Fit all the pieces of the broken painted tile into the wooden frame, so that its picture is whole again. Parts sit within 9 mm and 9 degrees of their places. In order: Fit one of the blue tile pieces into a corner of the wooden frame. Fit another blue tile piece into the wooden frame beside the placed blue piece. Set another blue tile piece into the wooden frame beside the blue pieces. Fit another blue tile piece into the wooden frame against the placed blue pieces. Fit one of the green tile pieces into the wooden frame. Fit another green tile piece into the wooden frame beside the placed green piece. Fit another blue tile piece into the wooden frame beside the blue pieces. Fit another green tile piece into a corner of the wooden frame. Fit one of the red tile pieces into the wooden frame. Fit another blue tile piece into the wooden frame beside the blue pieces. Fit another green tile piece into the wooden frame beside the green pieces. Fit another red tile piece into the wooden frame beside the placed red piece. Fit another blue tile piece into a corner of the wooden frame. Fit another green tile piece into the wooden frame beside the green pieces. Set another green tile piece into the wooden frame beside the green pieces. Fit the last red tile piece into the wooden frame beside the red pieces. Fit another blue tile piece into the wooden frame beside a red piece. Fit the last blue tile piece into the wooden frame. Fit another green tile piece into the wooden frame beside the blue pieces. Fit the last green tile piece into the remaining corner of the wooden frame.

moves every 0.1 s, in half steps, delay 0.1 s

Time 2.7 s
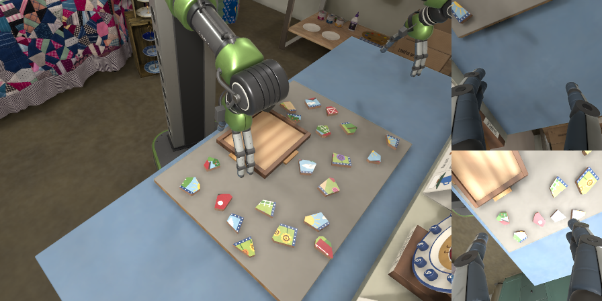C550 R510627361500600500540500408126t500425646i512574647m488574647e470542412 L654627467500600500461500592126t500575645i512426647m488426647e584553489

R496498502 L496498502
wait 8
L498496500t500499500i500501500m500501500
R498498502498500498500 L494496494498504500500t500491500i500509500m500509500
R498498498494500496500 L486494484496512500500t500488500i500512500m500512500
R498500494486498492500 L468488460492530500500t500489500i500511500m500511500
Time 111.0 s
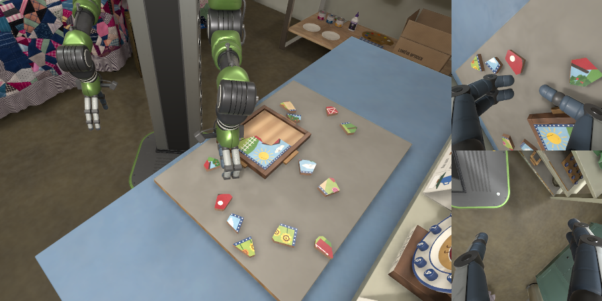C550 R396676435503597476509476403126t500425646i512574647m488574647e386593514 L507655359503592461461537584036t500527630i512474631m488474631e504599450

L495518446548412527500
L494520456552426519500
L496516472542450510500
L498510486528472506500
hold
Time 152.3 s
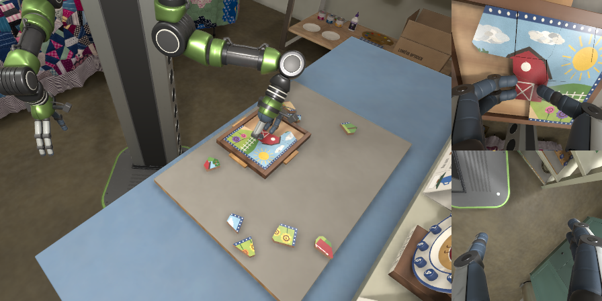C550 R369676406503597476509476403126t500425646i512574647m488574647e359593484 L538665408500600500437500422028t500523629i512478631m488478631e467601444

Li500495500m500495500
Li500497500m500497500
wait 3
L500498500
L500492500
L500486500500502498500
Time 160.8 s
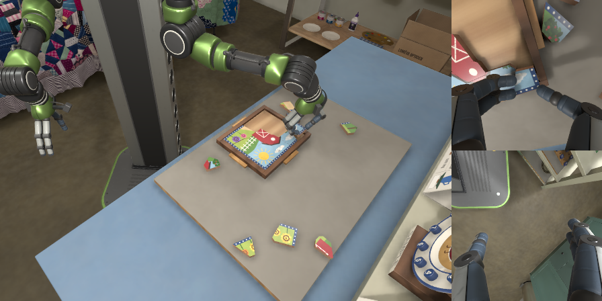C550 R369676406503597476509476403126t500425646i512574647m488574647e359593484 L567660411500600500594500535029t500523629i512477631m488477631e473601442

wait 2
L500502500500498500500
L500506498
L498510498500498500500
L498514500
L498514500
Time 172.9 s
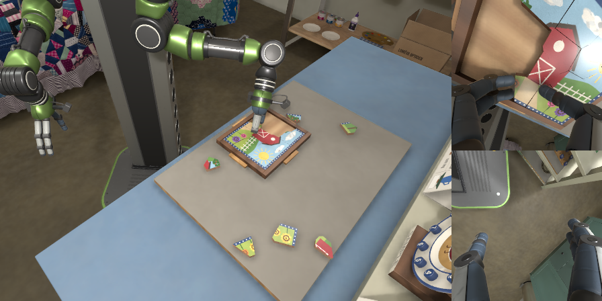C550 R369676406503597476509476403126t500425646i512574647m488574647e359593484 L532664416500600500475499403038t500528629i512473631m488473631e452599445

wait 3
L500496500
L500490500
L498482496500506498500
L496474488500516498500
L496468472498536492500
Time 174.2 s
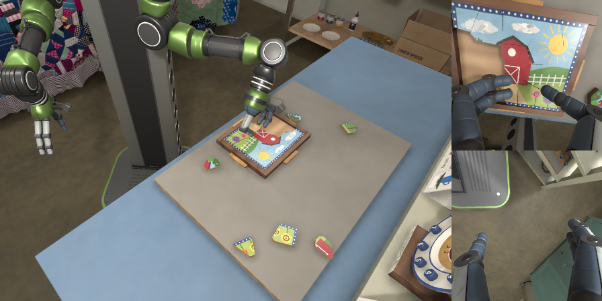C550 R369676406503597476509476403126t500425646i512574647m488574647e359593484 L531656401515598490423505436040t500529629i512472631m488472631e456599450

L483492394494618458500
L485492390498618460500
L485494388504616462500
L485496386508612462500
L485496386512608464500
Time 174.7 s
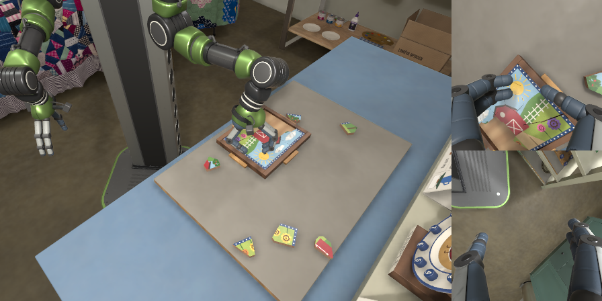C550 R369676406503597476509476403126t500425646i512574647m488574647e359593484 L528655379526592470406531513040t500529629i512472631m488472631e465601450

L485496386516606464500
L487496386518604466500
L485498386520602466500
L485500386524600470500
L485502386528600472500
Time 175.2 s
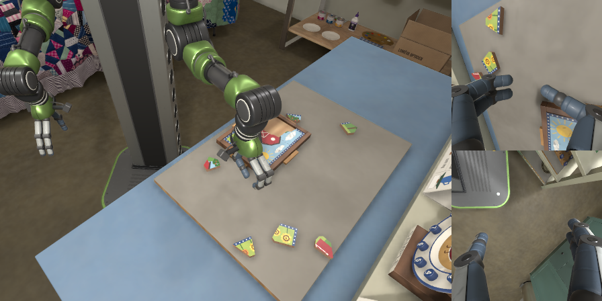C550 R369676406503597476509476403126t500425646i512574647m488574647e359593484 L524655350521590461466544583040t500529629i512472631m488472631e480601431

L487506388536598480500
L489512390546596491500
L491514398552586499500
L493516414552574507500
L493516438546556509500
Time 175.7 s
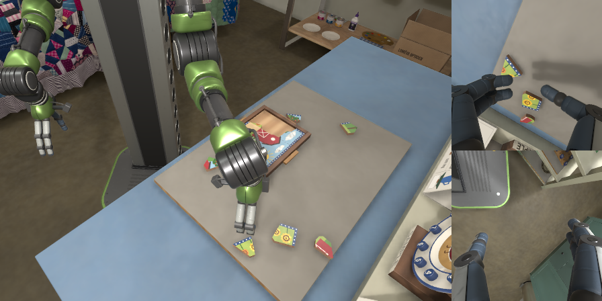C550 R369676406503597476509476403126t500425646i512574647m488574647e359593484 L522657327508597478533519593040t500529629i512472631m488472631e486593405

L494514464532536508500
L496508486518518506500
L496504498
hold
hold
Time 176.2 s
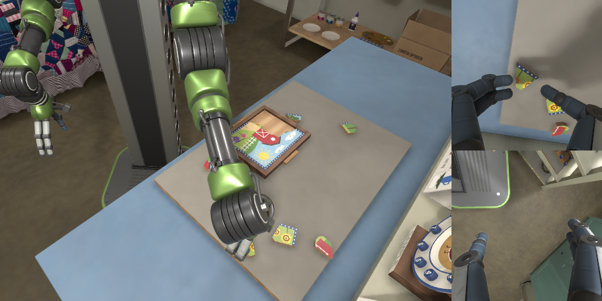C550 R369676406503597476509476403126t500425646i512574647m488574647e359593484 L521660318500600500557500582040t500529629i512472631m488472631e490580384

hold
L500510500
L500522502
L500530502
L498530504
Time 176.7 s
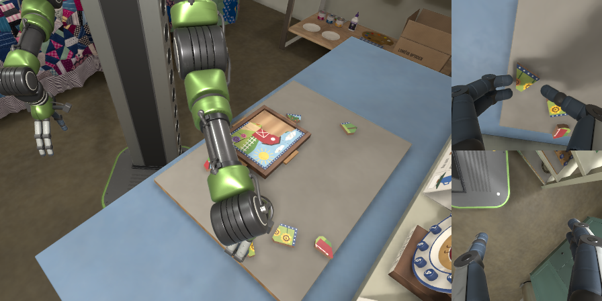C550 R369676406503597476509476403126t500425646i512574647m488574647e359593484 L520663318500600500557500582040t500529629i512472631m488472631e490578382

L498524502
L498518502
hold
hold
L500498502
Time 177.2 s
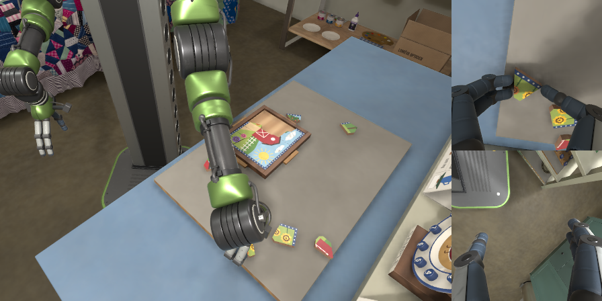C550 R369676406503597476509476403126t500425646i512574647m488574647e359593484 L520668318499600500557500582040t500529629i512472631m488472631e491576380

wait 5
L498496502
hold
hold
L500498504
hold
Lt500496500i500505500m500504500
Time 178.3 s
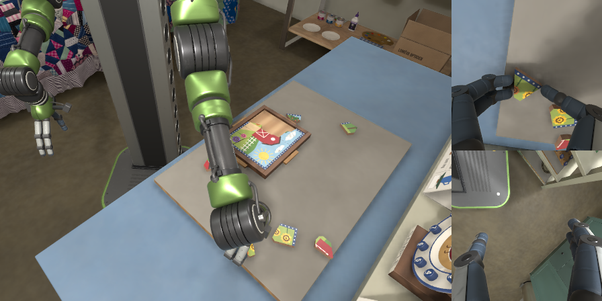C550 R369676406503597476509476403126t500425646i512574647m488574647e359593484 L520667318500600500557500582040t500529629i512472631m488472631e490577380

Lt500495500m500505500
L498500502t500495500i500506500m500505500
Lt500495500i500505500m500505500
Lt500498499i500502499m500502499
Lt500493496i500505497m500504497
Lt500489494i500508496m500507496
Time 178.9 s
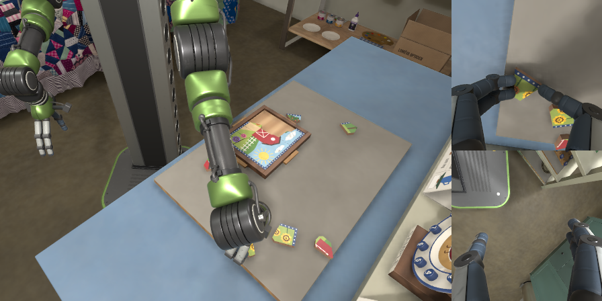C550 R369676406503597476509476403126t500425646i512574647m488574647e359593484 L520667318500600500557500582032t500525630i512476632m488476631e490577380

hold
Li500509496m500508497
L500498502
L500494502
L500488502
L500478502
L500464506
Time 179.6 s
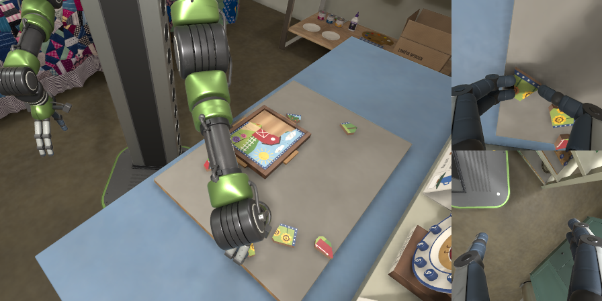C550 R369676406503597476509476403126t500425646i512574647m488574647e359593484 L520667318500600500557500582032t500525629i512476631m488476631e490577381

L500456514500502500500
L504456538
L507464568500504500500
L511478608500504500500
L514490638500504500500
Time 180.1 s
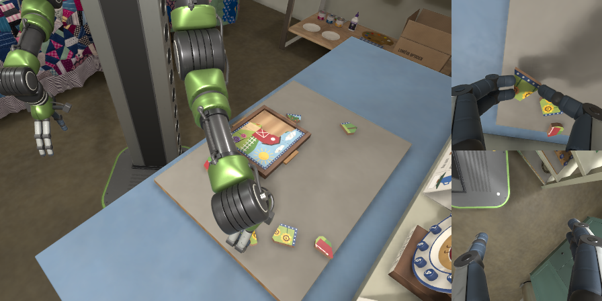C550 R369676406503597476509476403126t500425646i512574647m488574647e359593484 L521659324500600500558500582032t500525629i512476631m488476631e488585391

L516498658
L518498666
L518500668502498500500
L518500668502494498500
L518500666502490498500
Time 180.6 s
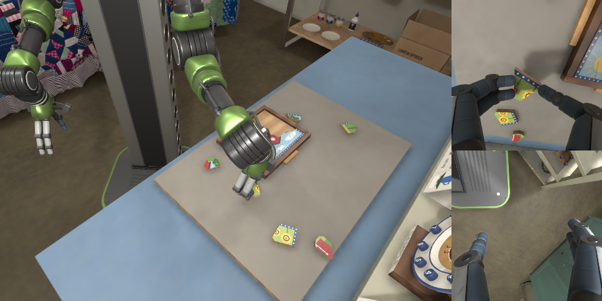C550 R369676406503597476509476403126t500425646i512574647m488574647e359593484 L526657361499600500559501581032t500525629i512476631m488476631e480600429

L518500666500486500500
L518500666500480500500
L518500666502476500500
L518502664502470498500
L516506660502464498500
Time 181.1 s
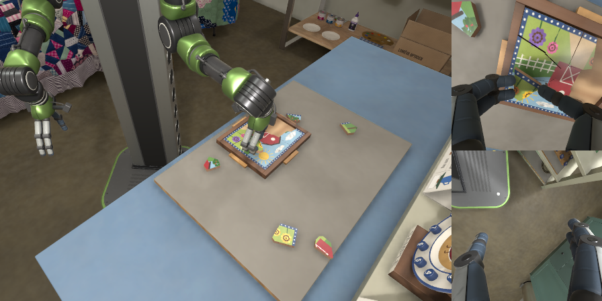C550 R369676406503597476509476403126t500425646i512574647m488574647e359593484 L530657395499600499549501587032t500525629i512476631m488476631e469601449

L514510642502464498500
L513510616502468500500
L509510578502476500500
L508510544502486500500
L504506520
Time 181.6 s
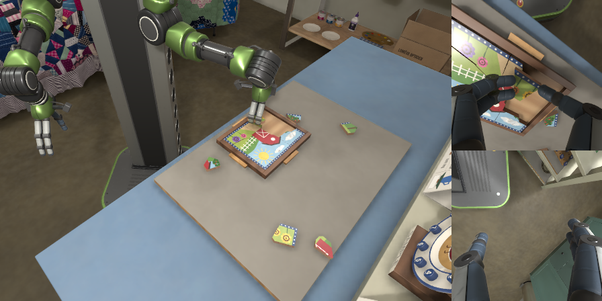C550 R369676406503597476509476403126t500425646i512574647m488574647e359593484 L533659426499600499525501597032t500525629i512476631m488476631e455599453

hold
hold
L500500500
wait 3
L500500498
L502502498
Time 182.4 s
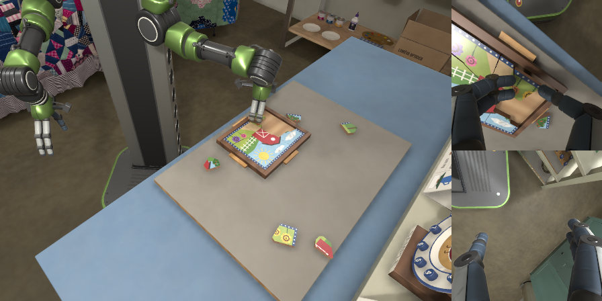C550 R369676406503597476509476403126t500425646i512574647m488574647e359593484 L533660427499600500523500597032t500525629i512476631m488476631e455599453

hold
hold
hold
L500502500500498500500
L500506500
L500510500
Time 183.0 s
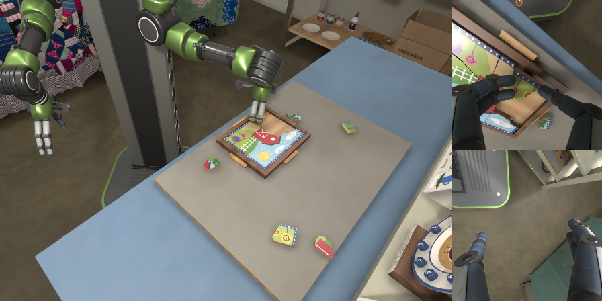C550 R369676406503597476509476403126t500425646i512574647m488574647e359593484 L533661427499600500523500597032t500525629i512476631m488476631e455599453

L500514500
L500514500
L500514500
L498510500
L498508498
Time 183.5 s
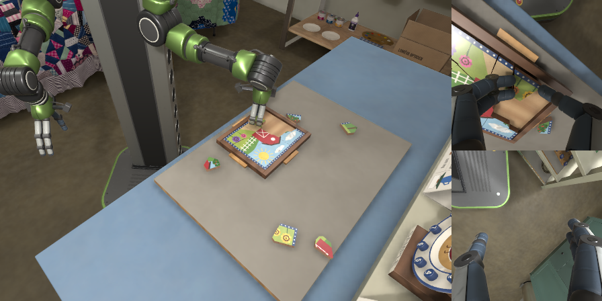C550 R369676406503597476509476403126t500425646i512574647m488574647e359593484 L534664427499600500523500597032t500525629i512476631m488476631e456599453

L496504498
L496502496
hold
hold
hold
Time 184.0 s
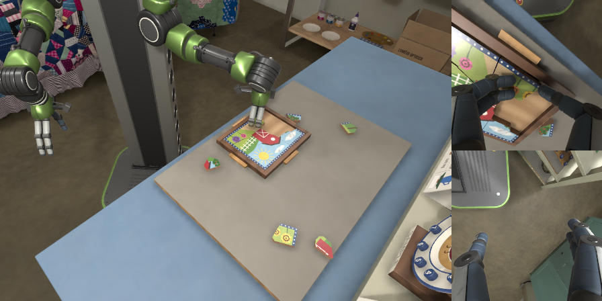C550 R369676406503597476509476403126t500425646i512574647m488574647e359593484 L533664426499600500523500597032t500525629i512476631m488476631e456599453

Lt500492496i500507497m500506498
Lt500497499i500502499m500502499
Lt500501500i500499500m500499500
Lt500502500i500498500m500498500
Lt500503500i500497500m500497500
Li500497500
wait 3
L500494500
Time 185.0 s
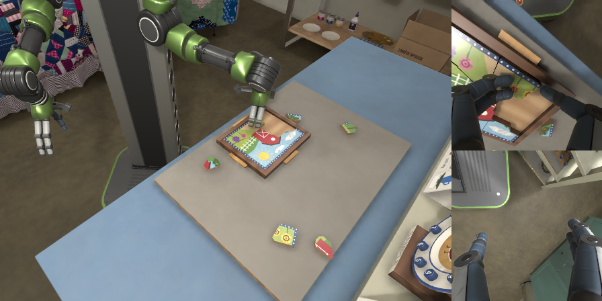C550 R369676406503597476509476403126t500425646i512574647m488574647e359593484 L533664426499600500523500597038t500528629i512473631m488473631e456599453

L500486498500502500500
L504476486500514500500
L510470468500530500500
L525470430500562498500
L537476394498592500500
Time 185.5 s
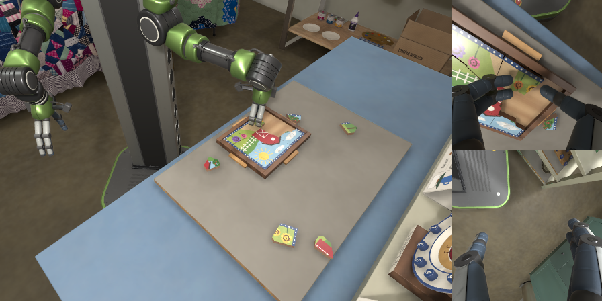C550 R369676406503597476509476403126t500425646i512574647m488574647e359593484 L534660423500600500534500594038t500528629i512472631m488473631e457599453

L548486361498618500500
L552494341500630500500
L554500331498630500500
L554504333498624500500
L550508351496608500500
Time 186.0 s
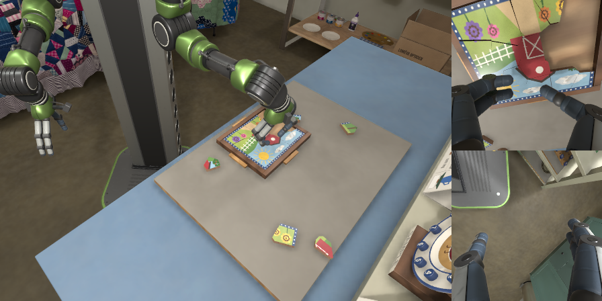C550 R369676406503597476509476403126t500425646i512574647m488574647e359593484 L544658394499600501592500539039t500528629i512472631m488473631e468601448

L541508376496588498500
L527508416496558498500
L515506454498532498500
L506504482498514500500
hold
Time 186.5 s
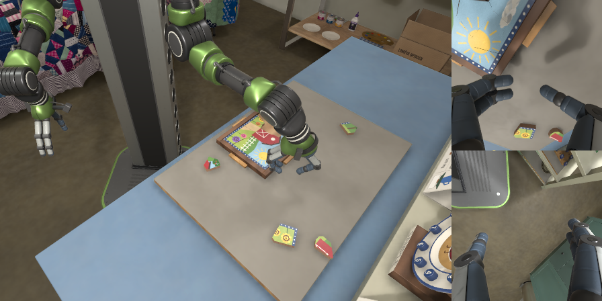C550 R369676406503597476509476403126t500425646i512574647m488574647e359593484 L552660368500600501597500477039t500528629i512472631m488473631e479601437

hold
hold
hold
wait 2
L498498504
hold
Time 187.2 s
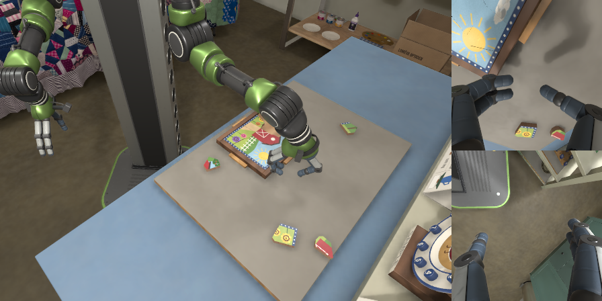C550 R369676406503597476509476403126t500425646i512574647m488574647e359593484 L552660367500600500597500476039t500528629i512472631m488473631e479601437

hold
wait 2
R500502502
R500508502e500508500 Le500508500
R500514502e500516500 Le500516500
R498520500e500522500 Le500522500
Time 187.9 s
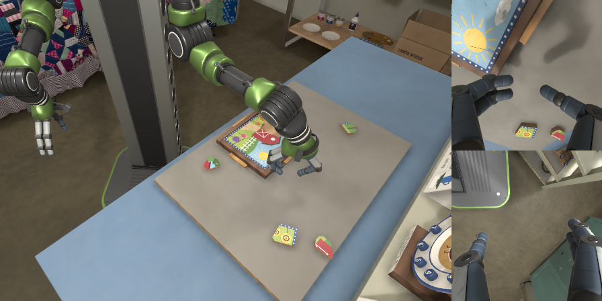C550 R369677406503597476509476403126t500425646i512574647m488574647e359593484 L552660368500600500597500476039t500528629i512472631m488473631e479601437

R498524500e500526500 Le500526500
R498530500e500532500 L500496500e500532500
R500536502e500538500 Le500538500
R500540502e500542500 Le502542498
R500544502e500546500 Le502546498
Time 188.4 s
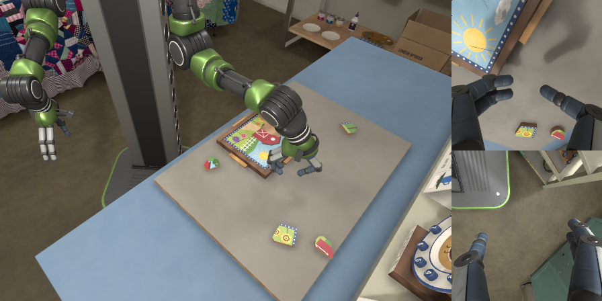C550 R369684406503597476509476403126t500425646i512574647m488574647e359600484 L552660368500600500597500476039t500528629i512472631m488473631e479608437

R500548500e500548500 Le504548496
R500550500e500550500 Le504548496
R498550500e500550500 Le504548494
R498550502e500550500 Le506548494
R498550502e500550500 Le506548492
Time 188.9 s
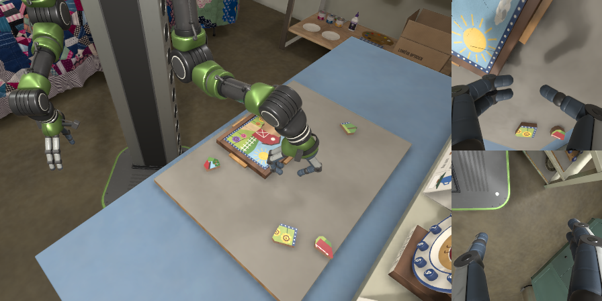C550 R369695406503597476509476403126t500425646i512574647m488574647e359610484 L552660368500600500597500476039t500528629i512472631m488473631e479619436

R500550502e500550500 Le508548492
R500548502e500550500 Le508548490
R500546500e500550500 Le508548490
R500542500e500546502 L498500502e508546490
R500538502e500540502 Le508540490
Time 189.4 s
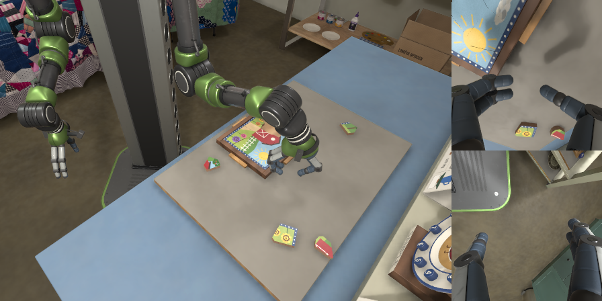C550 R369706406503597476509476403126t500425646i512574647m488574647e359622484 L552660368500600500597500476039t500528629i512472631m488473631e481630434

R500532502e500534502 Le508532490
R498526502e500528500 Le506526492
R498520500e500522500
R498516500e500516500
hold
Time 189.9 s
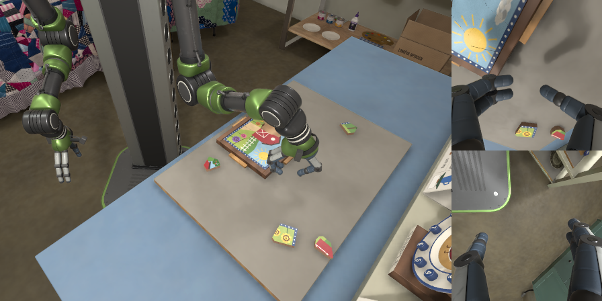C550 R369713406503597476509476403126t500425646i512574647m488574647e359630484 L552660368500600500597500476039t500528629i512472631m488473631e483638432

R500504502
hold
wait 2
L502498494500496500500
L506496482500488500500
L515492454500470500500
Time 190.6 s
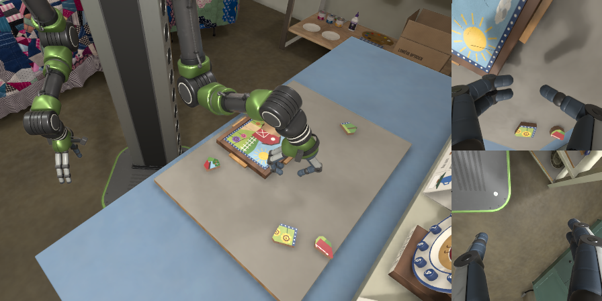C550 R369713406503597476509476403126t500425646i512574647m488574647e359630484 L552660367500600500597500477039t500528629i512472631m488473631e483638431

L525490422500450500500
L537488388500428500500
L545490366500412500500
L548494357500406498500
L546500358500406498500
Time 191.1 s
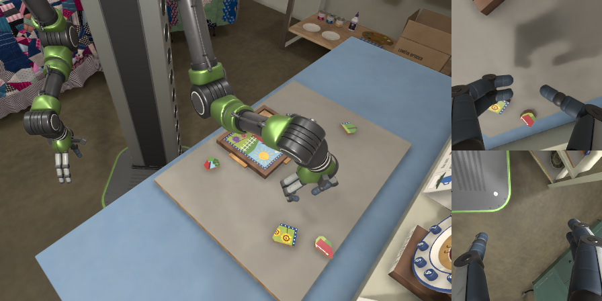C550 R369713406503597476509476403126t500425646i512574647m488574647e359630484 L561658342499600500594501533039t500528629i512472631m488473631e499627405

L541504374500414498500
L535506394500424498500
L525506426500446498500
L512506456500466500500
L504504482498484500500
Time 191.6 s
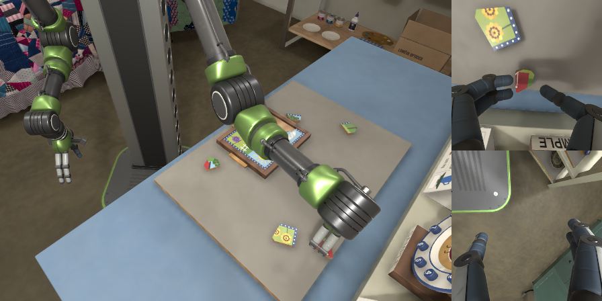C550 R369713406503597476509476403126t500425646i512574647m488574647e359630484 L568660320500600501566500575039t500528629i512472631m488473631e511607382

hold
hold
hold
L498510502500500500500i500501499m500501500
L498522502500498500500t500497499i500503499m500503499
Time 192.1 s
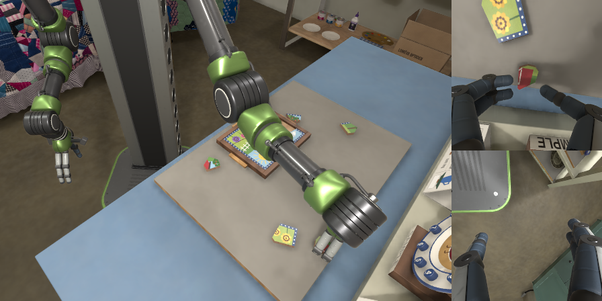C550 R369713406503597476509476403126t500425646i512574647m488574647e359630484 L569660318500600500563500578038t500528629i512472631m488473631e513603379

L498530504t500497500i500503500m500503500
L498530504500498500500t500497499i500503499m500502499
L498524504t500499501i500501500m500501500
L498518502
hold
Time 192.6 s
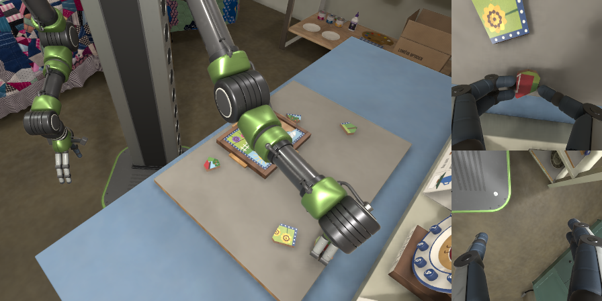C550 R369713406503597476509476403126t500425646i512574647m488574647e359630484 L568667319499600500562500579033t500525629i512476630m488476630e513602378

hold
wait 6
Lt500495500i500505500m500504500
hold
Lt500495500i500505500m500505500
Lt500499500i500500501m500501500
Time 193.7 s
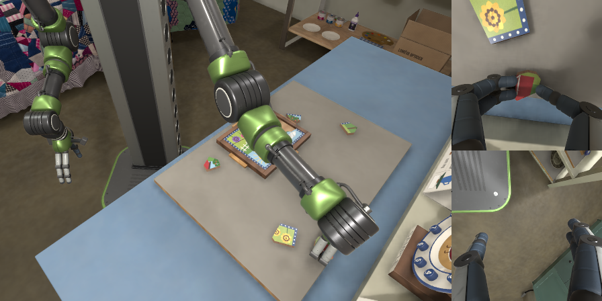C550 R369713406503597476509476403126t500425646i512574647m488574647e359630484 L568668319500600500562500579026t500521630i512479631m488478630e513602378

Lt500497498i500502499m500502499
L498498502t500493496i500505498m500505498
Lt500490494i500508496m500507497
hold
Lt500490495m500508497
Li500509496
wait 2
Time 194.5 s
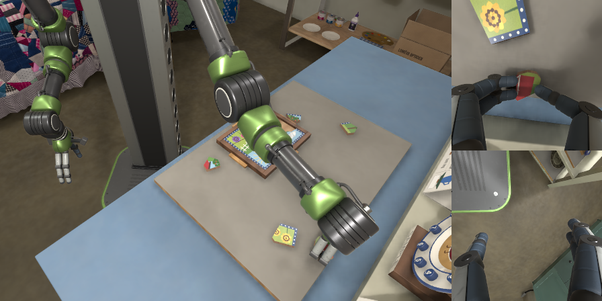C550 R369713406503597476509476403126t500425646i512574647m488574647e359630484 L568668319499600500562500579024t500520629i512479631m488479630e513602378

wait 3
L498496502
L498490502
L498482502
L498470504
L496460508
L494454526498502498500
L485458554496504496500
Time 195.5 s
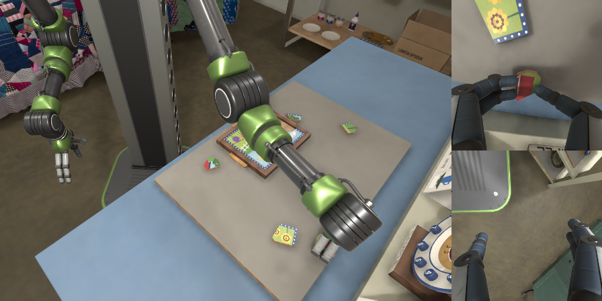C550 R369713406503597476509476403126t500425646i512574647m488574647e359630484 L568662319500600500562500579024t500520629i512479631m488479631e512605380

L477470590494506494500
L467482622492508492500
L460490648490510490500
L456494664494510492500
L454496674498508494500
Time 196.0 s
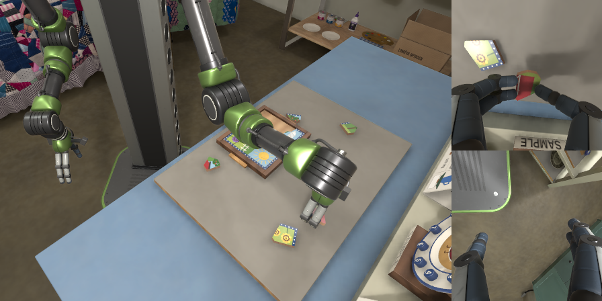C550 R369713406503597476509476403126t500425646i512574647m488574647e359630484 L562657342505600493567501575024t500520629i512479631m488479631e500627405

L454500676502506498500
L454502676
L454502676506500502500
L454502676508496504500
L456504674510492506500
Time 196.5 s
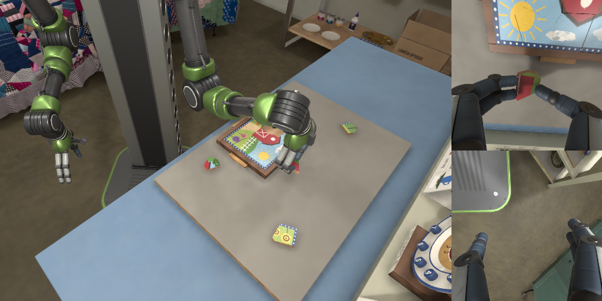C550 R369713406503597476509476403126t500425646i512574647m488574647e359630484 L554657378507600493569500572024t500520629i512479631m488479631e486637428

L458508664508488508500
L462512644508486510500
L471514614506488508500
L481512574506490506500
L490510540
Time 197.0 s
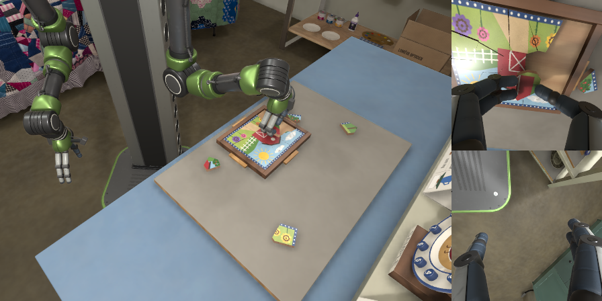C550 R369713406503597476509476403126t500425646i512574647m488574647e359630484 L545659412501600498563501578024t500520629i512479631m488479631e470639445

hold
hold
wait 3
L500500500
L502500500
hold
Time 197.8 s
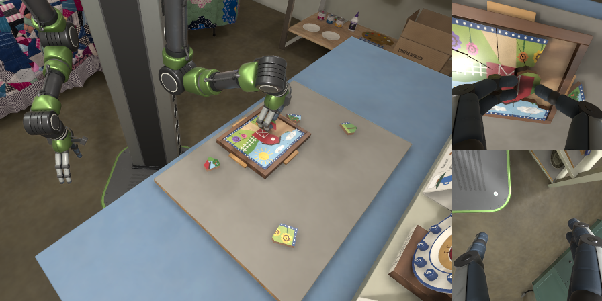C550 R369713406503597476509476403126t500425646i512574647m488574647e359630484 L543660417500600500561500579024t500520629i512479631m488479631e467638447

L500500500
hold
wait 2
L500502500500506500500
L502506500500512500500
L502512500
